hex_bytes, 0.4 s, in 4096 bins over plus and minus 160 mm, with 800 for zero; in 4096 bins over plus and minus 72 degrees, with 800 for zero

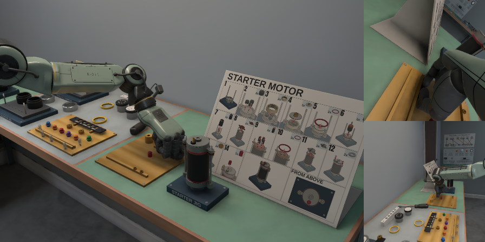R -38 575 964, 3 100 -2, 73 -4 -68, 0, tips 22 44 129, 25 68 130, 8 53 80, -13 50 71. Base. Camera 580, 0 42 91, 100 1 0

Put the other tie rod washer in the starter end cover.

7FF805795800800800FFF800800800800800800800800800800800800800800800
